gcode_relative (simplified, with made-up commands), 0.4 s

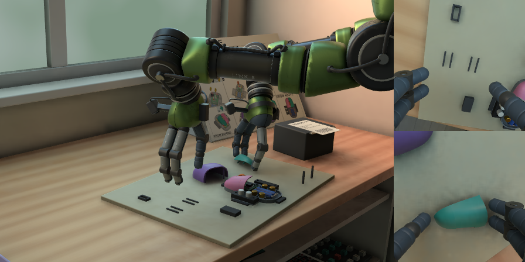R 502 11 29, 12 13 -98, 82 -57 2, 71, tips 0 -44 146, 12 43 146, -12 43 147. L 464 301 92, 0 0 -100, 12 -99 0, 74, tips 0 46 146, 12 -45 147, -12 -45 147. Base. Camera -137 1069 457, 58 -77 -29, -79 -61 3

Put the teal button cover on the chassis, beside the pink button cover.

T1 G91 G1 X0.0 Y0.0 Z0.0 A-0.1 B0.2 C0.0 S64.0
T1 M100 (thumb) 0.0 5.1 0.3
T1 M100 (index) 0.0 -4.4 0.0
T2 G91 G1 X0.0 Y0.0 Z0.0 A0.0 B0.0 C0.0 S73.6
